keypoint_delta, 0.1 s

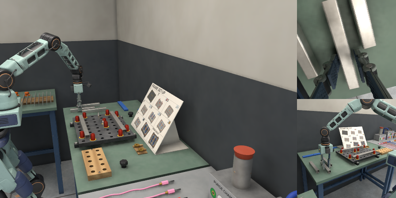R -508 623 1843, 0 100 0, 29 0 -96, 33. Base. Camera 1454, 0 29 96, 100 1 0

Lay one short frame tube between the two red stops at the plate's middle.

R500502500501501501501501501
